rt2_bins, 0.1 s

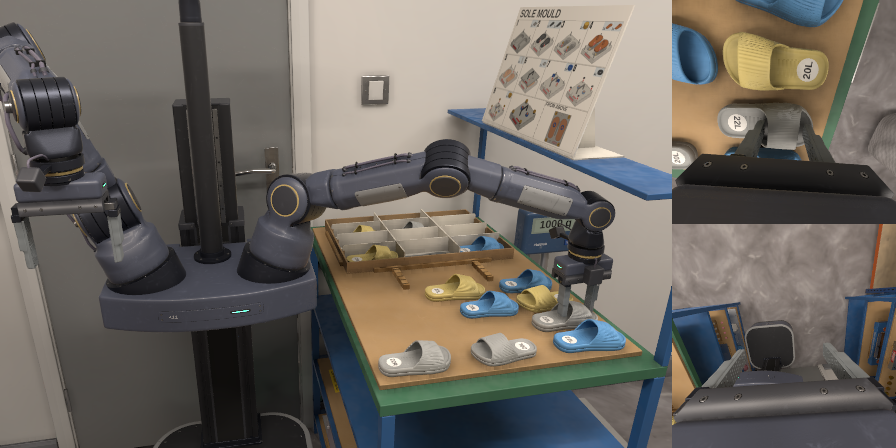R 412 -169 306, 0 0 -100, 0 -100 0, 110. L 288 775 46, 0 1 -100, -7 100 1, 54. Base. Camera 1205 80 642, -92 17 -36, 18 98 0

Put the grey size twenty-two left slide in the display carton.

0 128 128 128 128 128 128 0 128 128 128 128 128 128 178 128 128 128
